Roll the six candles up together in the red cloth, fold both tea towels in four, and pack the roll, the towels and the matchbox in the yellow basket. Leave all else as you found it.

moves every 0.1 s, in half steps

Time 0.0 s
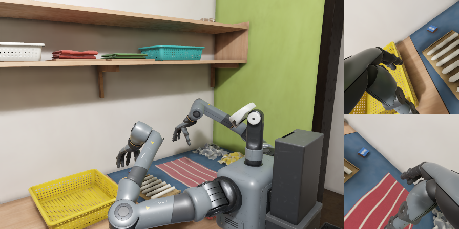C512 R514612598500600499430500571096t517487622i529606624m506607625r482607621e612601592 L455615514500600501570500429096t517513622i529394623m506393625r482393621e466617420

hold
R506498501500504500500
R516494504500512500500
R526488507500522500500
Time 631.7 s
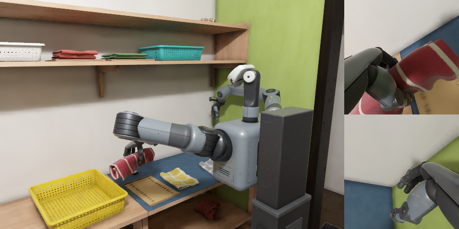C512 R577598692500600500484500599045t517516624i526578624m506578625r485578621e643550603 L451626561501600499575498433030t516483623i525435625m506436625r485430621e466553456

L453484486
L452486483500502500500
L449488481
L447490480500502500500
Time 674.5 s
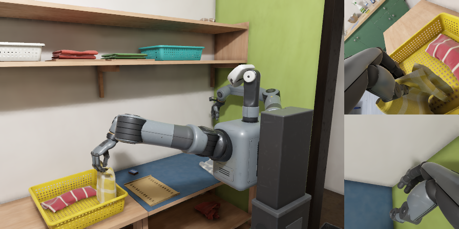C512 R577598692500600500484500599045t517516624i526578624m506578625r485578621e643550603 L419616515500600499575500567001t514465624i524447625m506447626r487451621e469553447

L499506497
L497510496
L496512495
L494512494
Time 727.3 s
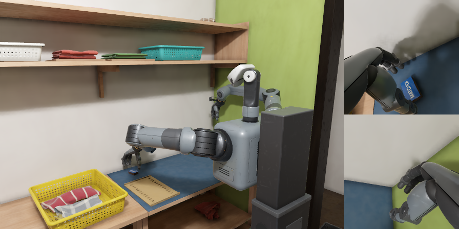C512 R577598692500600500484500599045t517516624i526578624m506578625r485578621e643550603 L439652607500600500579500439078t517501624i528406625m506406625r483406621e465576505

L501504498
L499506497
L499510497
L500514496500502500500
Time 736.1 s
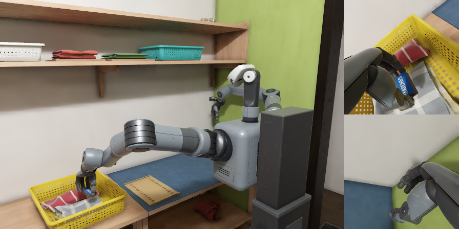C512 R577598692500600500484500599045t517516624i526578624m506578625r485578621e643550603 L406641506500600500569500427049t517488624i526422625m506423625r485429621e479554431

L494526483
L495522488500502500500
L496518491
L498514492
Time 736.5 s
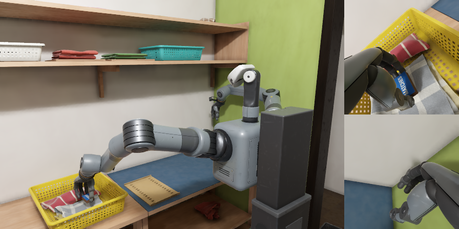C512 R577598692500600500484500599045t517516624i526578624m506578625r485578621e643550603 L404645504500600500568500427049t517488624i526422625m506423625r485429621e478554432

L498508495
L498504499500502500500
L500500500
hold
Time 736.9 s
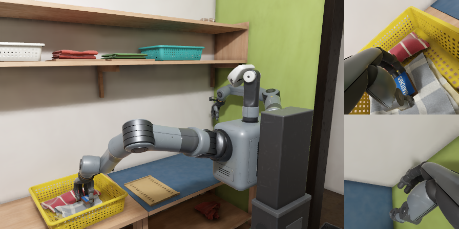C512 R577598692500600500484500599045t517516624i526578624m506578625r485578621e643550603 L404646503500600500567500426049t517488624i526422625m506423625r485429621e478554432

hold
hold
L502502501
L502508501
L502512501
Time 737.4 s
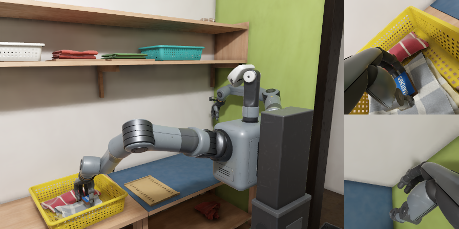C512 R577598692500600500484500599045t517516624i526578624m506578625r485578621e643550603 L404647504500600500567500426049t517488624i526422625m506423625r485429621e478554432

L502512501
L502510501
L502510501
L500510500
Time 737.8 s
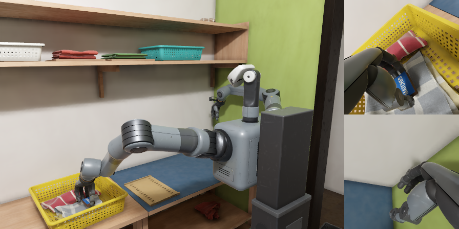C512 R577598692500600500484500599045t517516624i526578624m506578625r485578621e643550603 L405650504500600500567500426049t517488624i526422625m506423625r485429621e477555433

L500512500
L502512501
L502510501
L502510501
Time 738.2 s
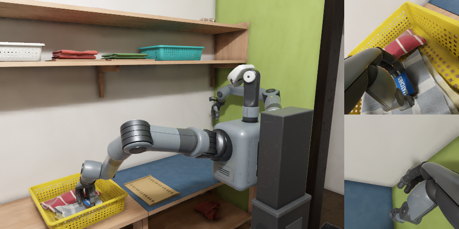C512 R577598692500600500484500599045t517516624i526578624m506578625r485578621e643550603 L405652504500600500567500426049t517488624i526422625m506423625r485429621e476556434

L502510501
L500508500
L498506499
L500506500
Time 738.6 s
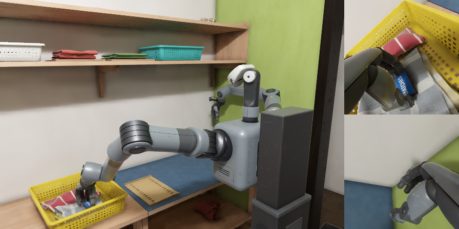C512 R577598692500600500484500599045t517516624i526578624m506578625r485578621e643550603 L405654504500600500567500426049t517488624i526422625m506423625r485429621e475556435

hold
L500502500
hold
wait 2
Lt500496500i500502500m500502500
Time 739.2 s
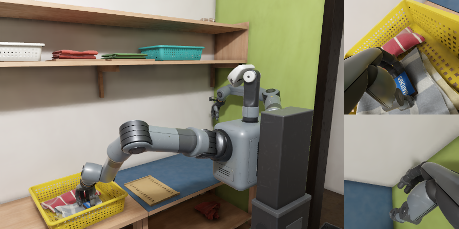C512 R577598692500600500484500599045t517516624i526578624m506578625r485578621e643550603 L405654504500600500567500426049t517488624i526422625m506423625r485429621e475556435

Lt501500500i500501500m500501500
Lt500501500i500499500m500499500r500499500
Lt500502500i500498500m500498500r500498500
Lt500502500i500497500m500497500r500497500
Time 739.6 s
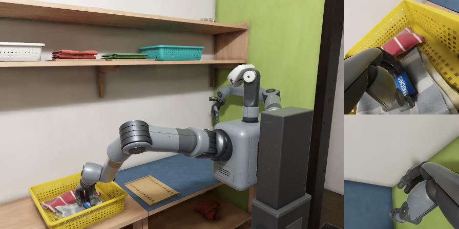C512 R577598692500600500484500599045t517516624i526578624m506578625r485578621e643550603 L405654504500600500567500426053t517490624i527420625m506421625r485427621e475556435

Lt500503500i500497500m500497500r500496500
Lt500506500i501492500m500491500r499488500
Lt500504500r499486500
Lt500502500
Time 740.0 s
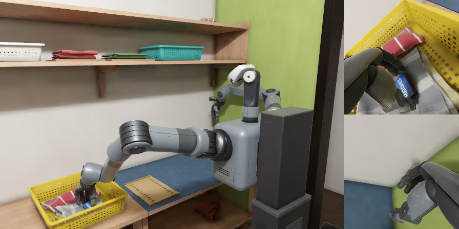C512 R577598692500600500484500599045t517516624i526578624m506578625r485578621e643550603 L405654504500600500567500426065t517495624i527414625m506414625r484416621e475556435

hold
Lr500499500
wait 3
L501498498
L501496498
hold
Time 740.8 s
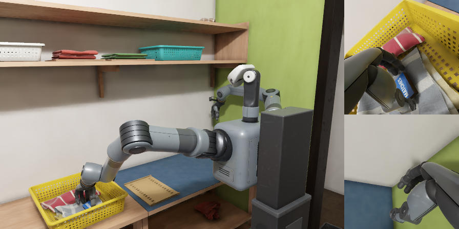C512 R577598692500600500484500599045t517516624i526578624m506578625r485578621e643550603 L405654504500600500567500426066t517495624i527412625m506412625r484412621e475556435

hold
hold
L499498502
L501494503
L502488501
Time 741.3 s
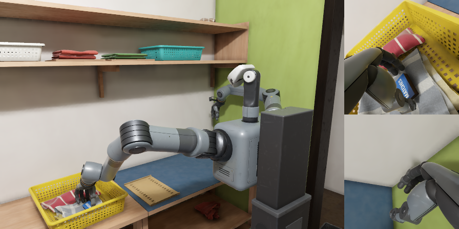C512 R577598692500600500484500599045t517516624i526578624m506578625r485578621e643550603 L405653504500600500567500426066t517495624i527412625m506412625r484412621e475556434

L502482501498500499500
L500478500
L500478500
L499476497
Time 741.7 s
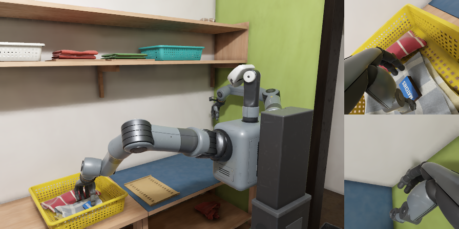C512 R577598692500600500484500599045t517516624i526578624m506578625r485578621e643550603 L405649504500600500567500426066t517495624i527412625m506412625r484412621e477555433

L498474492
L494472485500498500500
L494472483
L490472476500498500500
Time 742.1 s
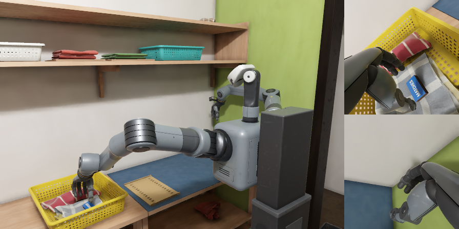C512 R577598692500600500484500599045t517516624i526578624m506578625r485578621e643550603 L404642501500600500568500427066t517495624i527412625m506412625r484412621e480553431

L488474473500498500500e513502484
L487476470500498500500
L487478470500498500500
L485482465500496500500
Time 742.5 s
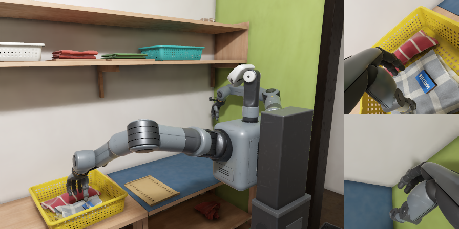C512 R577598692500600500484500599045t517516624i526578624m506578625r485578621e643550603 L401637494500600500569500428066t517495624i527412625m506412625r484412621e483553427

L485482465
L486484463498498499500
L484488462498496499500
L485490465500496500500
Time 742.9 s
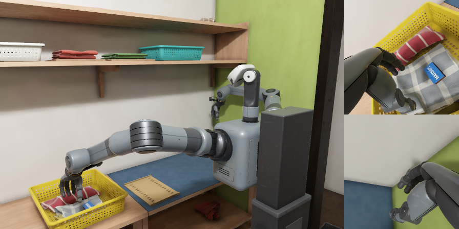C512 R577598692500600500484500599045t517516624i526578624m506578625r485578621e643550603 L398634486500600500571499430066t517495624i527412625m506412625r484412621e485553425

L487492465
L488494468500498500500
L489496471500496500500
L491498475
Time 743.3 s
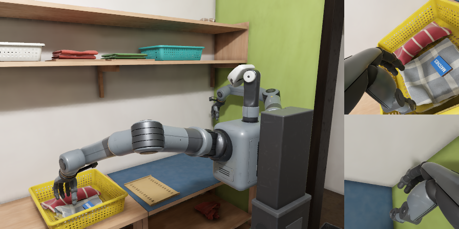C512 R577598692500600500484500599045t517516624i526578624m506578625r485578621e643550603 L395633479500600500572500431066t517495624i527412625m506412625r484412621e486553424

L491500479500498500500
L494500485500498500500
L498500492500496500500
L498498495
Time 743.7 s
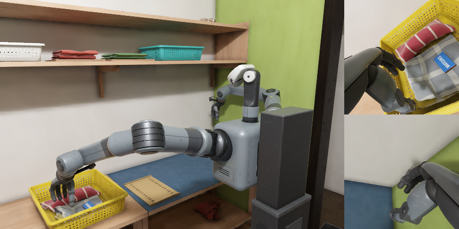C512 R577598692500600500484500599045t517516624i526578624m506578625r485578621e643550603 L394633477500600500574500433066t517495624i527412625m506412625r484412621e486553424

hold
hold
hold
L500500500500490500500t500495500i500505500m500505500r500505500
L500500500499478502500
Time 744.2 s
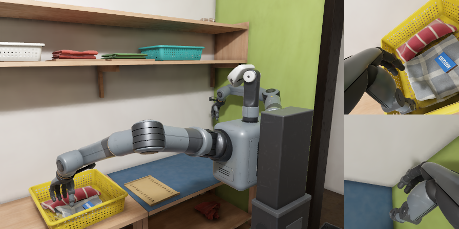C512 R577598692500600500484500599045t517516624i526578624m506578625r485578621e643550603 L394633476500600500576500435064t517494624i527413625m506413625r484413621e487553424

L501498503499472502500t500495500
L502496505500472500500t500497500r500502500
L502496505500472500500t500491500i500505500m500503500
L500496504502472501500t500499500i500501500m500501500
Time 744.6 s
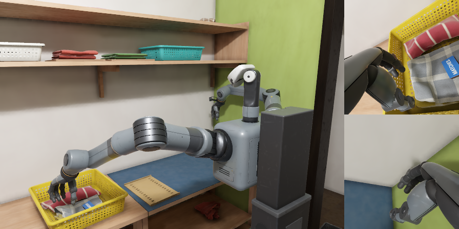C512 R577598692500600500484500599045t517516624i526578624m506578625r485578621e643550603 L394632477500600499588500452053t517488624i527418625m506417625r484417621e488550424

L499496506502472501500e502502496
L499496506500472500500
L499496506499472502500t500502500
L499498506499472502500
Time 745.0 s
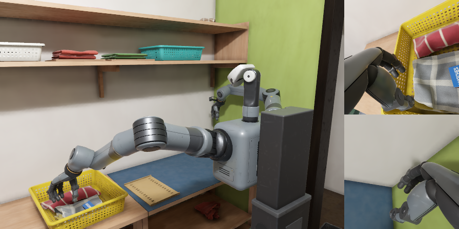C512 R577598692500600500484500599045t517516624i526578624m506578625r485578621e643550603 L394631478499600500595500470054t517488624i527418625m506418625r484417621e488551424

L498498508502474501500
L499498506502474501500
L499500506500474500500
L499500506500474500500
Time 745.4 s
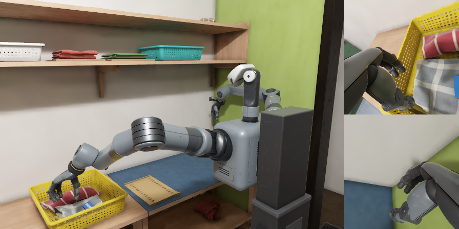C512 R577598692500600500484500599045t517516624i526578624m506578625r485578621e643550603 L393631480499600500600501492054t517489624i527418625m506418625r484417621e486551425

L499502506499474502500
L500504504499476502500
L500506504499478502500
L498508504500478500500
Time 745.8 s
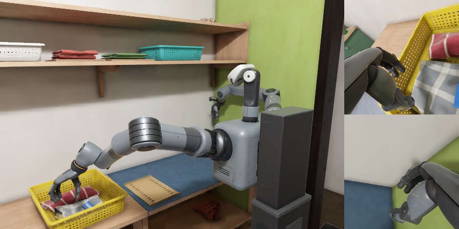C512 R577598692500600500484500599045t517516624i526578624m506578625r485578621e643550603 L393632481498600499599502511054t517489624i527418625m506418625r484417621e483552427

L498510504500478500500
L498512504499480502500
L499512502499480502500
L499512502499480502500
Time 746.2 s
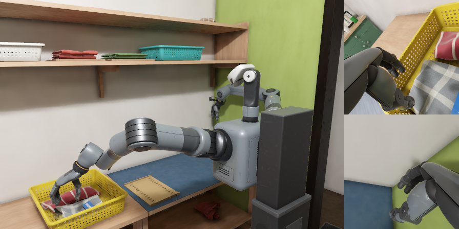C512 R577598692500600500484500599045t517516624i526578624m506578625r485578621e643550603 L393635481497600499596503527054t517489624i527418625m506418625r484417621e480553430

L497512501499482502500
L497514501499482502500
L498514499499482502500
L500514500499482502500
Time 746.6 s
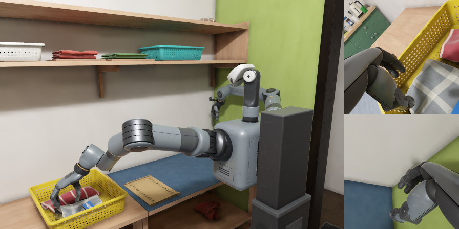C512 R577598692500600500484500599045t517516624i526578624m506578625r485578621e643550603 L392638482496600498592504540054t517489624i527418625m506418625r484417621e477554433

L500514500499482502500
L498512499499484502500
L498512499499484502500
L500510500499482502500
